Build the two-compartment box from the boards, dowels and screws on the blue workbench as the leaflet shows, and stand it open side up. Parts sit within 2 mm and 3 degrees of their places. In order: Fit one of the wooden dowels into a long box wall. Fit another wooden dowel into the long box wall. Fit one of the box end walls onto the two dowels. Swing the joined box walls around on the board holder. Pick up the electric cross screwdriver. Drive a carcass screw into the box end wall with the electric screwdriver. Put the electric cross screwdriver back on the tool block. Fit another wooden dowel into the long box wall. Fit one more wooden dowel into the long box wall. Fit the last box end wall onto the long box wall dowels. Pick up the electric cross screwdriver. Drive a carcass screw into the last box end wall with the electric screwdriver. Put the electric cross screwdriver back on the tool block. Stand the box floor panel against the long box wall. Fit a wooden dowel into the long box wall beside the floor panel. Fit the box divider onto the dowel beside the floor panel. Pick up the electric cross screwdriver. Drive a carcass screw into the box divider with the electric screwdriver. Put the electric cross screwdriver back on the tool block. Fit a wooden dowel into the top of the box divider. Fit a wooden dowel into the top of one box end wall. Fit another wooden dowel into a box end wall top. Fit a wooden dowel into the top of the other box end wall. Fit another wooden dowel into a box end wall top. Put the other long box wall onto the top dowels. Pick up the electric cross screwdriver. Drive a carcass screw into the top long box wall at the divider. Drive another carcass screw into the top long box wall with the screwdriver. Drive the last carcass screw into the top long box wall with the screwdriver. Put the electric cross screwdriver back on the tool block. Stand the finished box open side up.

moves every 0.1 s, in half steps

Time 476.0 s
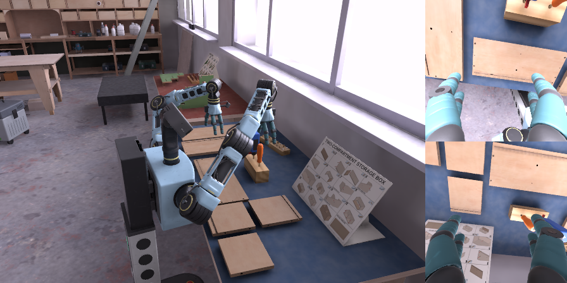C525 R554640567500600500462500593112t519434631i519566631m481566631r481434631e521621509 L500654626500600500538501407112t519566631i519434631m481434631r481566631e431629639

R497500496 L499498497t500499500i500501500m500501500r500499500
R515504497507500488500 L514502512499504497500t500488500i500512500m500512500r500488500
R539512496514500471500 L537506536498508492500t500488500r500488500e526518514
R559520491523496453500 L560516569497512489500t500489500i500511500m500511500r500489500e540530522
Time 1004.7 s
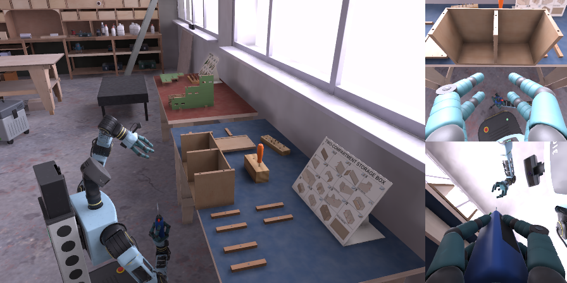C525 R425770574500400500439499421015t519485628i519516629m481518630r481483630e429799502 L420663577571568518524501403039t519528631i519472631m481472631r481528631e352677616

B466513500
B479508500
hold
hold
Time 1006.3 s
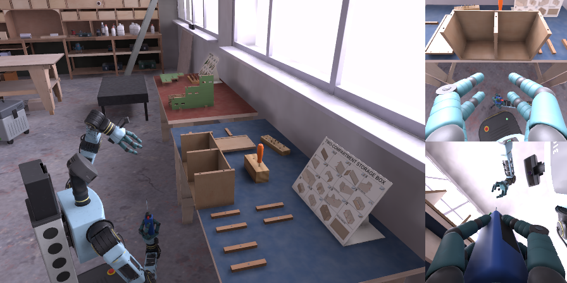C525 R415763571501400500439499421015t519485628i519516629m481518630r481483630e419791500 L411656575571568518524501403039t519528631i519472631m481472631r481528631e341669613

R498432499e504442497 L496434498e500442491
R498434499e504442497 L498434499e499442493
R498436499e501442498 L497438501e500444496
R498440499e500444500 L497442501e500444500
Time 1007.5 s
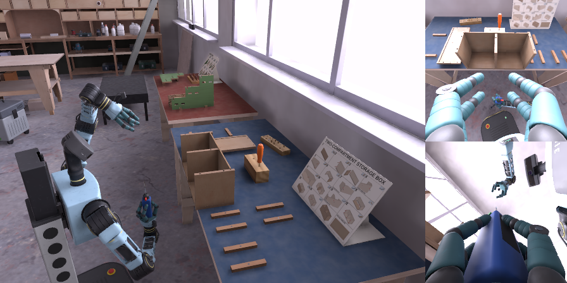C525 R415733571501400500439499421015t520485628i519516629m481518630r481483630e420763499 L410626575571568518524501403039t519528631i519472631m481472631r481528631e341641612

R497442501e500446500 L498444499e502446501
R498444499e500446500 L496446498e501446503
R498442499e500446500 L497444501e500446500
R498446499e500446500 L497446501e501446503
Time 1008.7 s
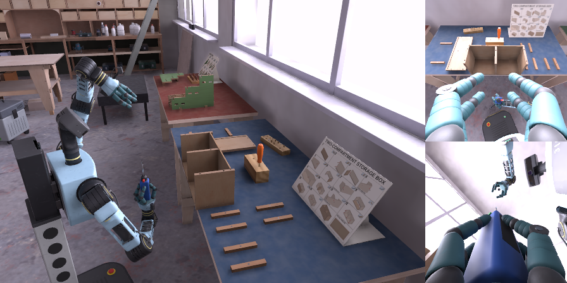C525 R415706571501400500439499421015t520485628i519516629m481518630r481483630e420737499 L411600575571568518524501403039t519528631i519472631m481472631r481528631e341614611

R498442499e500446500 L496444500e500446500
R498442499e500446500 L496444498e500446500
R498442499e500446500 L496444498e500446500
R498444499e500444500 L498446499e501446503
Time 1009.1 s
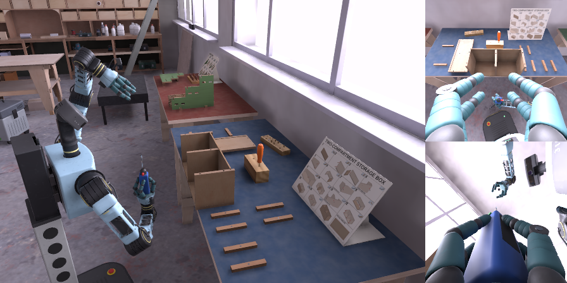C525 R415697571501400500439499421015t520485628i519516629m481518630r481483630e420728499 L411591575571568518524501403039t519528631i519472631m481472631r481528631e341605611

R498444499e500444500 L496446498e501446503
R497444501e502444501 L497444501e501446503
R497440501e502444501 L496442500e500446500
R497440501e502444501 L496442500e500446500
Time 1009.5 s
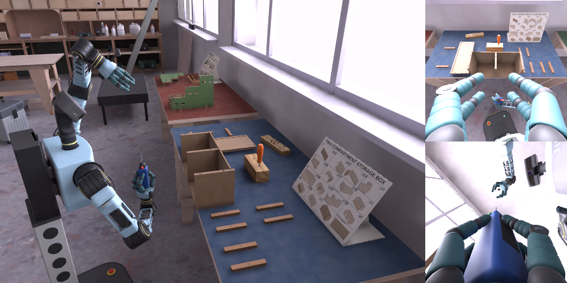C525 R415689571501400500439499421015t520485628i519516629m481518630r481483630e420719499 L411582575571568518524501403039t519528631i519472631m481472631r481528631e341596612

R498440499e500444500 L496444498e500446500
R498442499e500444500 L496444498e502446501
R498446499e499444502 L498448499e502446505
R498452499e498446504 L497454501e501446510
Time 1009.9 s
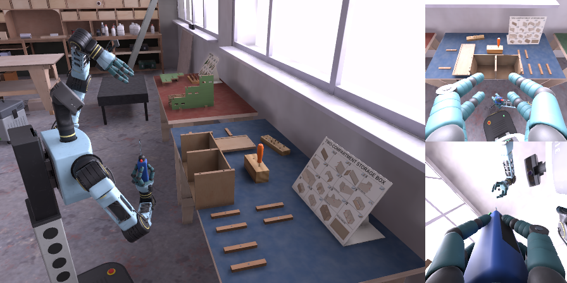C525 R415679571501400500439499421015t520485628i519516629m481518630r481483630e420710499 L411573574571568518524501403039t519528631i519472631m481472631r481528631e341587612

R498460499e498452504 L497462501e500454512
R496468500e498464504 L496470500e500464509
R496478500e499478502 L496480500e501478503
Re499488502 L496488498e500488500
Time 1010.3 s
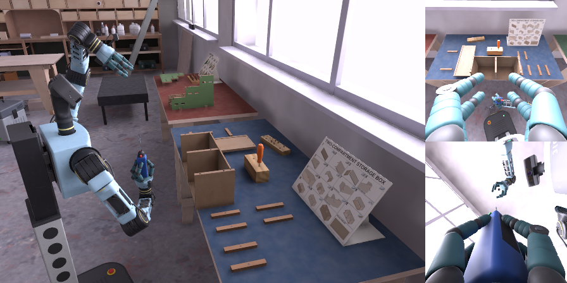C525 R415675571501400500439499421015t520485628i519516629m481518630r481483630e419703500 L411568575571568518524501403039t519528631i519472631m481472631r481528631e341581613

R498492499 Le501496498
hold
hold
R510466507497494494500 L484518521493486501500
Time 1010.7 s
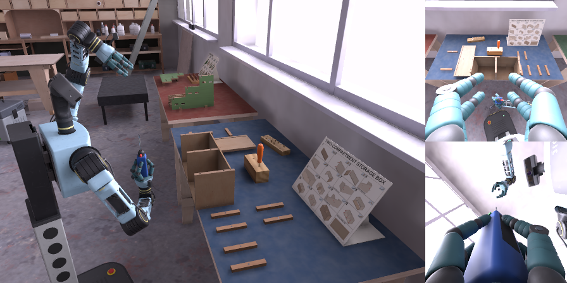C525 R415674571501400500439499421015t520485628i519516629m481518630r481483630e419702500 L411567575571568518524501403039t519528631i519472631m481472631r481528631e341580613

R520432513494486485500 L472538544486470501500
R528392520490478472500 L457560570476454503500
R527366522488472459500 L449572586472446505500e456514576
R516358516486472447500 L445580593469440506500e446516578
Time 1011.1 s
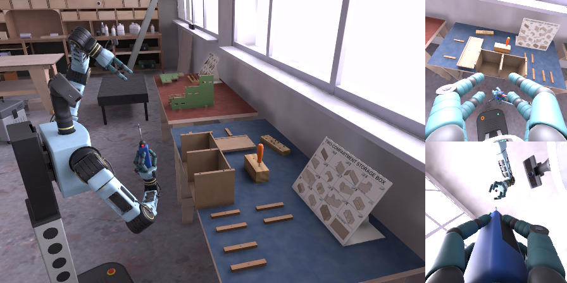C525 R419660574488401504447503415015t520485628i519516629m481518630r481483630e428697498 L406575584566571525543491410040t519528631i519472631m481472631r481528631e338582623

R504362509488476439500 L443584596468438508500e445520575
R492380502489482432500 L441584595467436507500
R484398500493488430500 L444582595467436507500e446530566
R484416500494494428500 L446582596467436507500e438530560
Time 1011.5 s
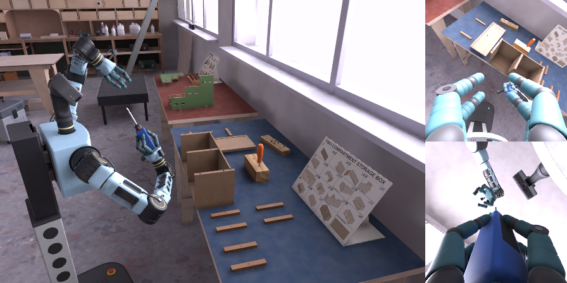C525 R419642576458410507460512409015t520485628i519516629m481518630r481483630e441683496 L398587598556577532568479430040t519528631i519472631m481472631r481528631e328586635

R487428500495498429500 L444582595467436507500e437534557
R492440502496504427500 L443584596468436508500e442542557
R496448503498508428500 L443584596468438508500
R506456506498514428500 L445584597468438508500
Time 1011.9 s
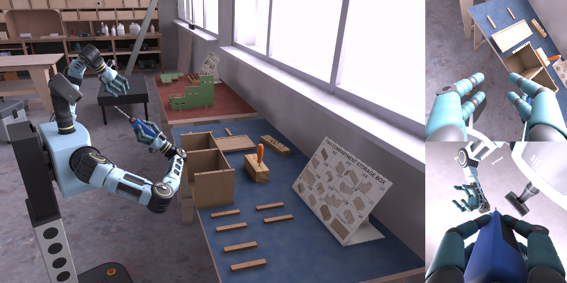C525 R416631576422437509469526409015t520485628i519516629m481518630r481483630e448669496 L388603616540585534590471468040t519528631i519472631m481472631r481528631e318593645

R514460508500518429500 L446582596468438505500
R525464509502520430500e523416499 L444582595468436505500
R533466511502522430500e519414499 L444582595468436505500
R542466511502526433500 L443582596468436508500
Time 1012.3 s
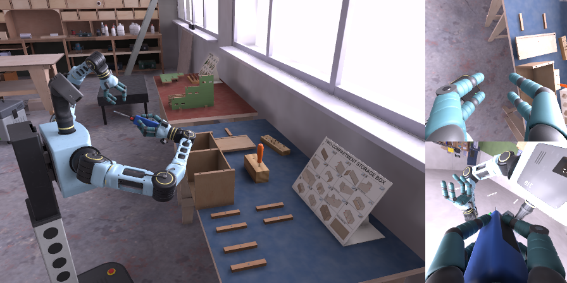C525 R420626578406472518472538412015t520485628i519516629m481518630r481483630e452656495 L379617632526592529595470507040t519528631i519472631m481472631r481528631e309604654

R551468512502528433500 L445584597468438508500
R562466511501530435500 L445584597469438506500
R571464511501532435500 L445584597469438506500
R580462512500534436500 L445582597469436506500
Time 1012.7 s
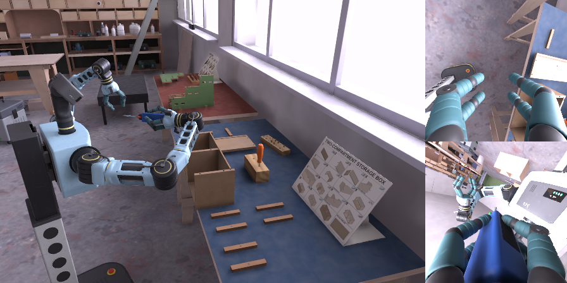C525 R429622581406508533474549416015t520485628i519516629m481518630r481483630e454644496 L370631648515597519587478544040t519528631i519472631m481472631r481528631e299617659

R588462509499534436500 L445582597469438506500
R594464508496534436500 L449576590472442505500
R596466507491534438500 L454568580475448504500
R594474508483532439500 L464552562482458504500
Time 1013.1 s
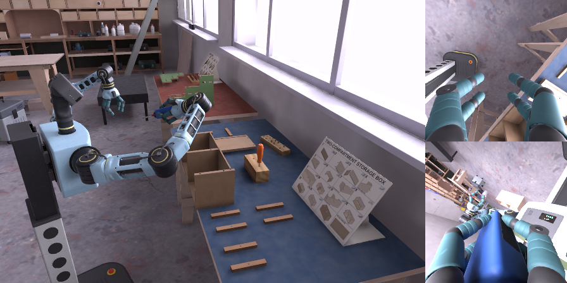C525 R443617582420536548477555420015t520485628i519516629m481518630r481483630e453632498 L362643662508599507570490571040t519528631i519472631m481472631r481528631e291629660

R589482512476532439500 L472538546487470502500
R576496516468530442500 L483522527495482502500
R563508523462530445500
R546520528457528449500
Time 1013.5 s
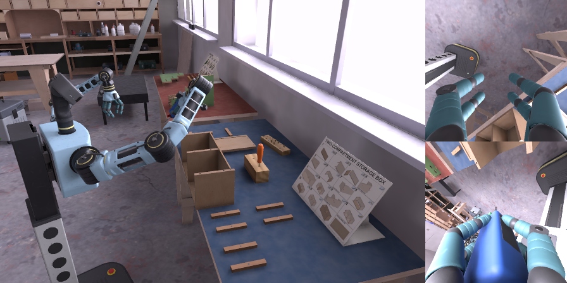C525 R459616586449569551481549415015t520485628i519516629m481518630r481483630e450620505 L358650669506600500557497582040t519528631i519472631m481472631r481528631e288632660

R536526533454530450500
R527530535454530450500
R522530535456530451500
R519526528461528454500
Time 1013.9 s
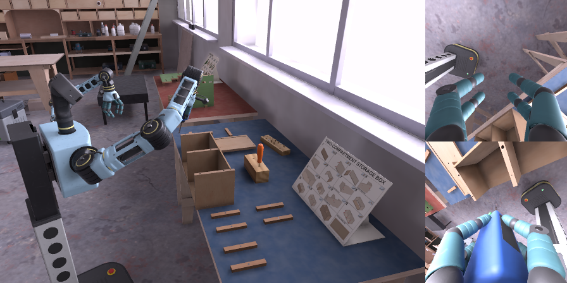C525 R465621590475589539478534408015t520485628i519516629m481518630r481483630e446612514 L358650669506600500556496582040t519528631i519472631m481472631r481528631e288632660

R515522522469524460500
R509514512479516472500
Rt498537473i501449445m501448445r501553443
hold
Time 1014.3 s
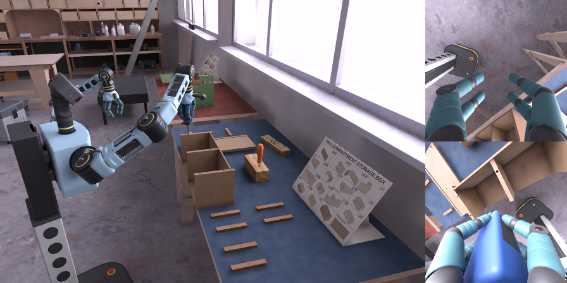C525 R469624594499597524472523407015t520485628i519516629m481518630r481483630e442608519 L358650670506600500556496582040t519528631i519472631m481472631r481528631e288632660

hold
hold
hold
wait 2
R497500494 L500498496
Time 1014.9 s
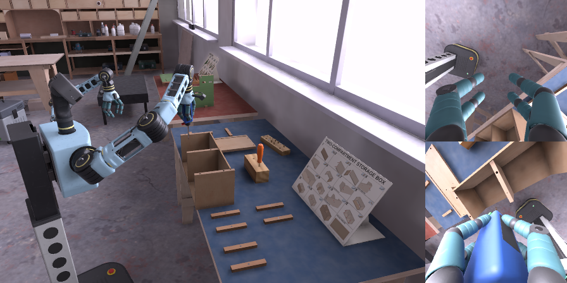C525 R469625594499597524472522407015t520485628i519516629m481518630r481483630e442608519 L358650670506600500556496582040t519528631i519472631m481472631r481528631e288632660

hold
hold
hold
hold
hold
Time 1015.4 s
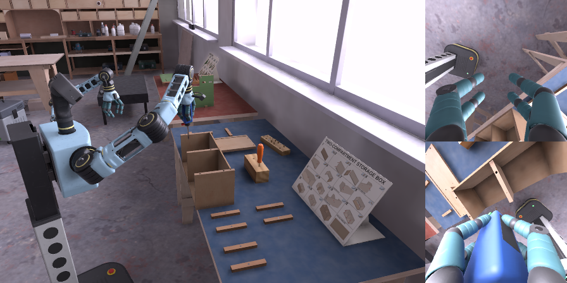C525 R469625594499597524472522407015t520485628i519516629m481518630r481483630e442609519 L358650669506600500556496582040t519528631i519472631m481472631r481528631e288632660

B504499500
B512498500
B521496501
B530494501
